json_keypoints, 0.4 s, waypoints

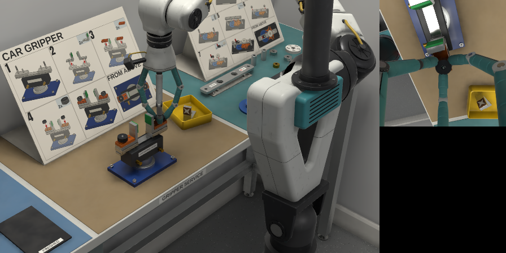R 405 30 122, -1 0 -100, 70 -72 -1, 18, tips 0 -14 198, 15 7 199, -13 9 199. Camera -554 968 976, 56 -62 -55, -73 -69 2
{"arm": {"points": [406.2, 30.0, 241.9, 392.0, 43.8, 122.0, 418.5, 16.5, 121.7], "thumb": [0.0, -14.3, 198.4], "index": [14.5, 7.1, 199.2], "middle": [-13.3, 8.6, 198.7]}}

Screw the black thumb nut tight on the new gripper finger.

{"arm": {"points": [406.8, 30.5, 242.4, 392.3, 45.0, 122.5, 419.4, 16.2, 122.3], "thumb": [0.0, -15.6, 198.8], "index": [15.9, 7.8, 199.2], "middle": [-14.3, 8.7, 198.8]}}
